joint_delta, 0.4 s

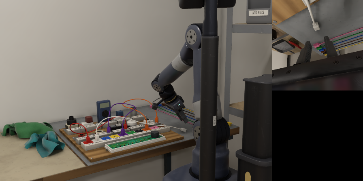R joints 4 14 111 -34 66 -60, 347 -133 68, -14 -51 -85, 96 -28 0, 34. Torso joints 424. Base. Camera -724 911 547, 79 -57 -22, -59 -81 -3

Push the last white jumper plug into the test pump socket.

R499515509491481514500
